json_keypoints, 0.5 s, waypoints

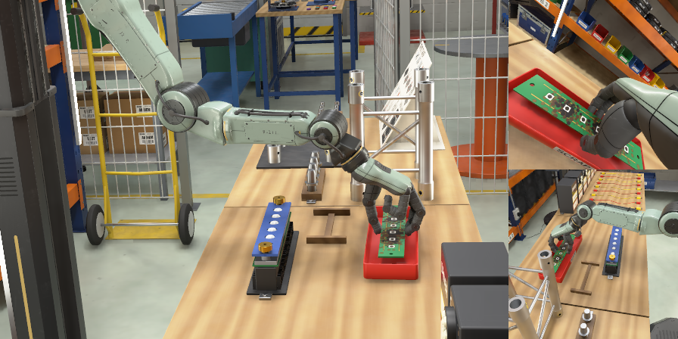R 747 -168 50, 4 -2 -100, 99 -12 4, 46, tips 19 24 148, 31 89 150, 8 89 150, -13 52 67. Camera 617 -1909 736, -9 95 -30, 100 8 -6
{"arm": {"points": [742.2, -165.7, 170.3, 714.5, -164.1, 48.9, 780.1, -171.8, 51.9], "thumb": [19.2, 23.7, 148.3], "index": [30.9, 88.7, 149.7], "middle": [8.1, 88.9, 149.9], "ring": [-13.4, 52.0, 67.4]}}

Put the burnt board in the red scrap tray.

{"arm": {"points": [742.2, -165.6, 158.3, 721.6, -164.9, 37.2, 773.0, -170.9, 39.5], "thumb": [21.8, 50.0, 142.1], "index": [29.5, 75.0, 147.4], "middle": [7.6, 75.8, 145.9]}}
